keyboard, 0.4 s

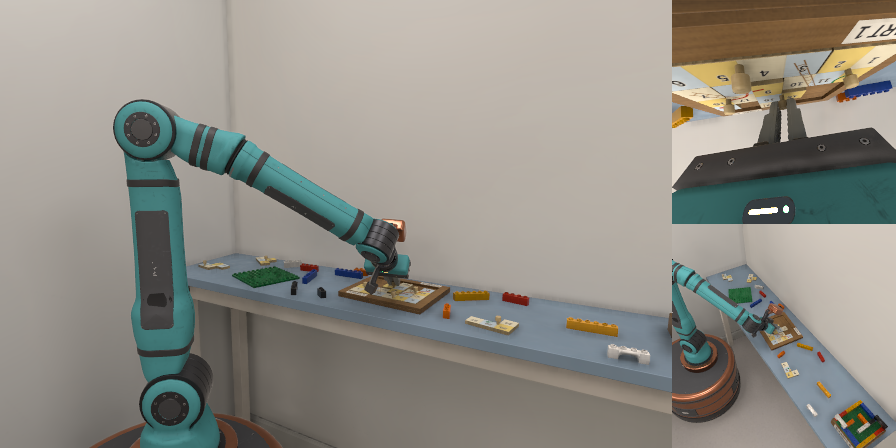R 160 330 1104, 28 64 71, -93 0 37, 10. Camera 373, 0 15 99, 100 0 0

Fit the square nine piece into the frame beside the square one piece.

> f3 x10
